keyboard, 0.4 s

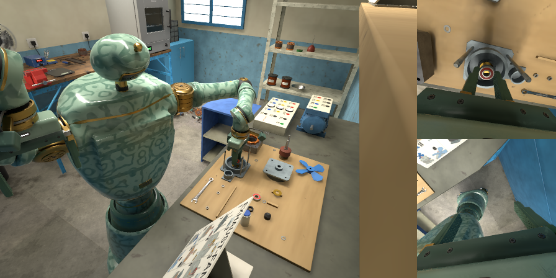R -323 317 327, 0 100 0, -72 0 -69, 110. L 135 575 709, 0 100 0, -50 0 -87, 30. Base. Camera 633, 2 56 83, 100 -3 0

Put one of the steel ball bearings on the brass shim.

L> f10 x4
